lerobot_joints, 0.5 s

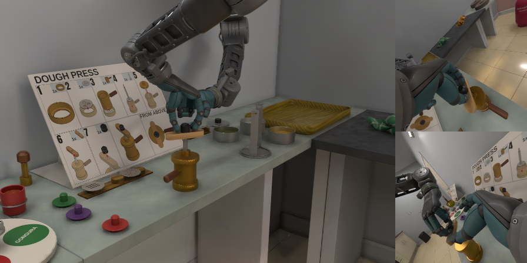R joints -20 24 -59 97 58 34 20, 240 76 945, 32 92 -24, 95 -29 13, 72, tips 15 3 125, 24 91 126, 6 90 125, -10 40 66. L joints 52 43 -95 104 91 -80 -113, 270 153 928, -2 -1 -100, 99 17 -2, 31, tips 15 -24 124, 23 -70 126, 6 -70 125, -10 -40 66. Torso joints 554. Base. Camera 530 1165 1215, -27 -92 -28, -96 28 1
{"right_j1.pos": -20.2, "right_j2.pos": 24.0, "right_j3.pos": -59.0, "right_j4.pos": 96.6, "right_j5.pos": 58.1, "right_j6.pos": 33.7, "right_j7.pos": 19.7, "right_grip.pos": 75, "right_thumb_x.pos": 14.5, "right_thumb_y.pos": 3.1, "right_thumb_z.pos": 124.5, "right_index_x.pos": 23.9, "right_index_y.pos": 90.7, "right_index_z.pos": 125.6, "right_middle_x.pos": 6.2, "right_middle_y.pos": 90.5, "right_middle_z.pos": 125.0, "right_ring_x.pos": -10.1, "right_ring_y.pos": 40.0, "right_ring_z.pos": 66.4, "left_j1.pos": 51.7, "left_j2.pos": 43.2, "left_j3.pos": -94.7, "left_j4.pos": 103.8, "left_j5.pos": 91.4, "left_j6.pos": -79.7, "left_j7.pos": -112.5, "left_grip.pos": 33, "left_thumb_x.pos": 14.6, "left_thumb_y.pos": -23.5, "left_thumb_z.pos": 124.2, "left_index_x.pos": 23.4, "left_index_y.pos": -69.7, "left_index_z.pos": 125.5, "left_middle_x.pos": 6.0, "left_middle_y.pos": -70.1, "left_middle_z.pos": 125.4, "left_ring_x.pos": -9.8, "left_ring_y.pos": -40.1, "left_ring_z.pos": 65.8, "t1.pos": 554.5, "forward.pos": 0.0, "left.pos": 0.0, "turn_left.pos": 0.0}

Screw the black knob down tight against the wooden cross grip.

{"right_j1.pos": -20.1, "right_j2.pos": 24.0, "right_j3.pos": -59.0, "right_j4.pos": 96.5, "right_j5.pos": 58.0, "right_j6.pos": 33.7, "right_j7.pos": 19.7, "right_grip.pos": 75, "right_thumb_x.pos": 15.2, "right_thumb_y.pos": 3.2, "right_thumb_z.pos": 124.7, "right_index_x.pos": 23.3, "right_index_y.pos": 89.6, "right_index_z.pos": 125.6, "right_middle_x.pos": 6.3, "right_middle_y.pos": 90.7, "right_middle_z.pos": 125.0, "right_ring_x.pos": -10.1, "right_ring_y.pos": 40.4, "right_ring_z.pos": 65.7, "left_j1.pos": 51.7, "left_j2.pos": 43.2, "left_j3.pos": -94.7, "left_j4.pos": 103.7, "left_j5.pos": 91.4, "left_j6.pos": -79.7, "left_j7.pos": -112.5, "left_grip.pos": 19, "left_thumb_x.pos": 14.7, "left_thumb_y.pos": -29.6, "left_thumb_z.pos": 124.2, "left_index_x.pos": 23.4, "left_index_y.pos": -61.0, "left_index_z.pos": 125.6, "left_middle_x.pos": 6.0, "left_middle_y.pos": -62.4, "left_middle_z.pos": 125.4, "left_ring_x.pos": -9.8, "left_ring_y.pos": -40.1, "left_ring_z.pos": 65.9, "t1.pos": 554.5, "forward.pos": 0.0, "left.pos": 0.0, "turn_left.pos": 0.0}
